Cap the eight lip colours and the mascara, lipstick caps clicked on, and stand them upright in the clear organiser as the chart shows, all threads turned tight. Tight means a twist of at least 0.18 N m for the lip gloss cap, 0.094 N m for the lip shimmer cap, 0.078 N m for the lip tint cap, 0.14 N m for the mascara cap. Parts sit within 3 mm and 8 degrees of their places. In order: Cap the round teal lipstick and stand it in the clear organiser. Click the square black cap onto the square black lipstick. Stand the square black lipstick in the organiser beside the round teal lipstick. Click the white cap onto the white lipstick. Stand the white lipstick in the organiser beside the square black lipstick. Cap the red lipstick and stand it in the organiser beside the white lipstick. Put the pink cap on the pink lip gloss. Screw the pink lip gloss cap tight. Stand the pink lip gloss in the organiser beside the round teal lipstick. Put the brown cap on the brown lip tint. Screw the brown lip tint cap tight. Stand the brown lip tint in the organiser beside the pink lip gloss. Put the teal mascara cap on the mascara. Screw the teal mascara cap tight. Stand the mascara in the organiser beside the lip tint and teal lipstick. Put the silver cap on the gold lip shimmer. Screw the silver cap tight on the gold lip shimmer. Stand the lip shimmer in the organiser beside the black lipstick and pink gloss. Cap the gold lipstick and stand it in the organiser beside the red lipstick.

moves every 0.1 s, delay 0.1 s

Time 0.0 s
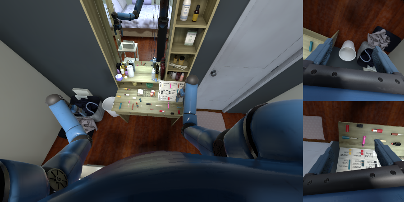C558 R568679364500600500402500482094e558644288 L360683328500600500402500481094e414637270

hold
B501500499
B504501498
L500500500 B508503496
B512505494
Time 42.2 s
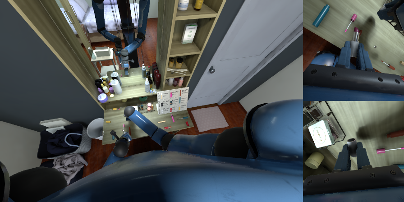C558 R456706339478594527491526404019e528646273 L453696297485583553582480553018e429640193

R522485505503518524500 L503499503501503501500
R522484505502518525500 L506499506503505502500
R522484505500517526500 L510498509504507503500
R523484504499516526500 L513497512505510504500
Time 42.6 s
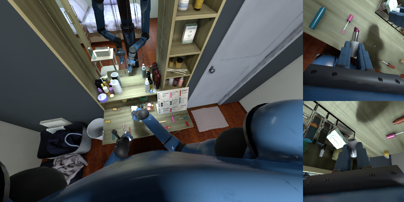C558 R466699341455580540457519412019e545651261 L455695299486581557586481548018e428641194

R523484504498515526500 L516497515506513505500
R523483504497514527500 L519496518507514506500
R522483504496512527500 L522495520509515508500
R521484503496510525500 L523495521510516510500
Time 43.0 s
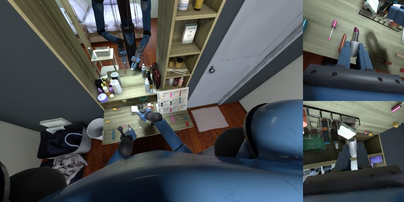C558 R476692342436559549435493424019e556651248 L463694307492574566595485528018e427642199

R520486503496508523500 L524495522511516510500
R518487503495507522500 L524495522511516510500
R517487502495506522500 L523494522511515511500
R518486502495505522500 L523494521512514512500
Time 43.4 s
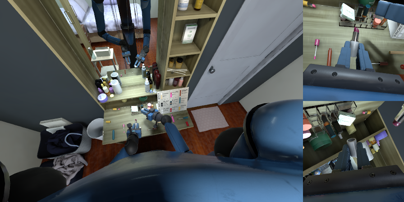C558 R485685344425538554434464434019e559650240 L473692316499561579600499503018e427645206

R520485502494504524500 L524495521512513513500
R520484502493503525500 L524495521512512513500
R519484502494502524500 L521494519511510512500
R517486502494501521500 L518495517510509511500
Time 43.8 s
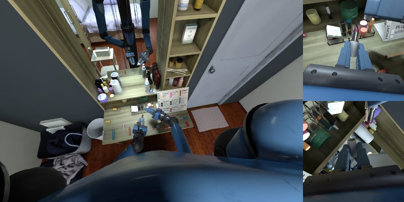C558 R494679345418515556449436442019e557650236 L484690326504546589597520485018e430648213

R513489502495501516500 L516496514509508509500
R509492501497500511500 L514496511507506508500
R505496500 L510497508506504506500
R501499500500500501500 L507498506504502504500
